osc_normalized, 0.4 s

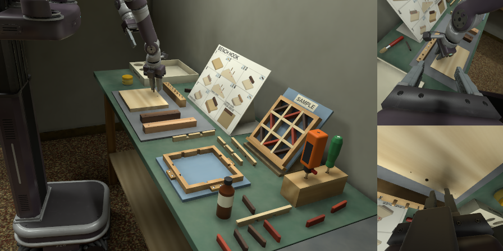R 475 82 56, 12 22 -97, -86 52 1, 23. L 405 181 245, 37 -56 -74, -83 -56 0, 75. Base. Camera 335 -1444 637, 18 87 -45, 98 -17 6

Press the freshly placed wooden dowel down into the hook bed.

[0.090, 0.066, 0.156, 0.071, -0.039, 0.003, 0.50, 0.010, 0.007, -0.006, 0.000, 0.000, 0.000, -0.60, 0.000, 0.000, 0.000]
